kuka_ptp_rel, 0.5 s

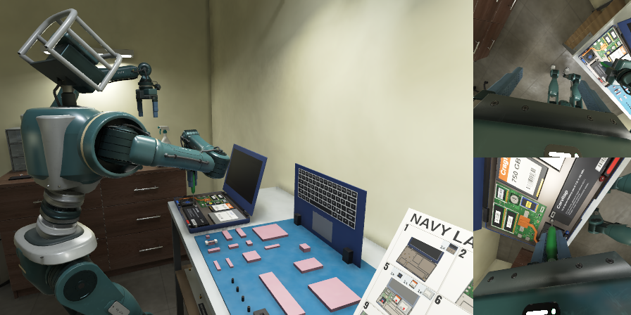R joints 70 19 -72 91 -109 101 148, 467 -51 115, 0 0 -100, -99 -15 0, 17. L joints 141 37 -124 81 -52 98 -146, 470 250 407, 0 0 -100, 0 -100 0, 110. Torso joints 408. Base. Camera -335 -930 490, 77 60 -21, 62 -79 -1

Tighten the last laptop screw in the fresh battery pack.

R: PTP_REL {A1 1.93, A2 -0.81, A3 1.22, A4 0.37, A5 1.64, A6 2.24, A7 1.05}
R: GRIP(0.5)
L: PTP_REL {A1 0.19, A2 0.18, A3 0.00, A4 0.37, A5 -0.01, A6 -0.05, A7 0.18}
